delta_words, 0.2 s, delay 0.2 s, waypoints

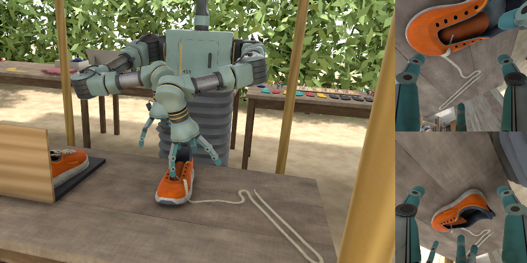R -101 406 1085, 7 100 -6, 98 -6 17, 142, tips 0 -82 146, 71 41 147, -71 41 147. L 9 407 928, 33 94 13, -3 -13 99, 142, tips 0 83 147, 71 -41 147, -71 -41 147. Base. Camera 535, 1 32 95, 100 -5 0

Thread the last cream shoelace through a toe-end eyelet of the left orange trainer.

R left 70 near 70 tipaway 1 cw 3 tipright 6t500499500i500501500m501499500 L right 30 up 10 away 50 tipaway 3 cw 25 tipleft 3t500500499i500500500m500500500 B500500500
